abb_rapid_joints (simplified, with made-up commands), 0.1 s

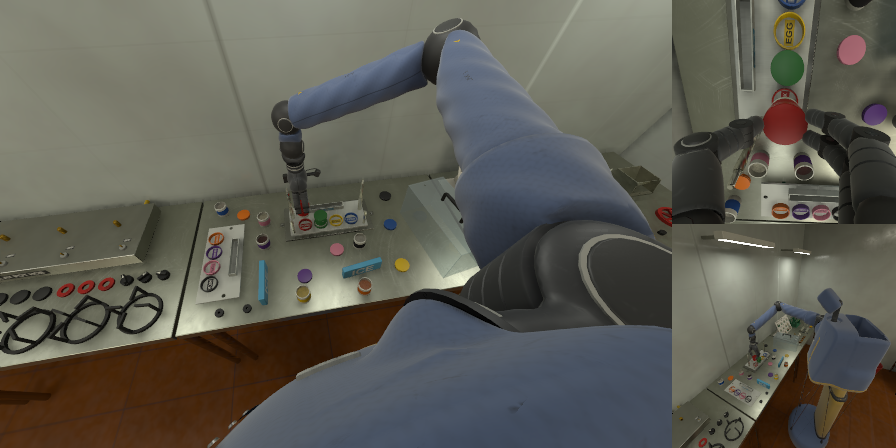R joints 94 40 -116 99 -67 -1 -11, 764 -257 171, 0 0 -100, -94 35 0, 50, tips 0 -37 176, 15 35 178, -15 35 178. Torso joints 930. Base. Head -30 52. Camera 123 -44 888, 53 -31 -79, -50 -86 0
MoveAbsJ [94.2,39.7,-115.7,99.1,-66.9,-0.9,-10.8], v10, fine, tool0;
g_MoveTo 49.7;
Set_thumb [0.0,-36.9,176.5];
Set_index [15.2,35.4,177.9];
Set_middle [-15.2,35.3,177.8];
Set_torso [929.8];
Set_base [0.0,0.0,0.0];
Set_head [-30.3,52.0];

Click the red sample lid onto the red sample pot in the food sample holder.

MoveAbsJ [91.6,38.9,-116.4,97.2,-64.8,-1.9,-11.7], v300, fine, tool0;
g_MoveTo 34.1;
Set_thumb [0.0,-22.6,173.3];
Set_index [15.2,23.8,175.3];
Set_middle [-15.2,23.8,175.2];
Set_head [-30.2,52.0];
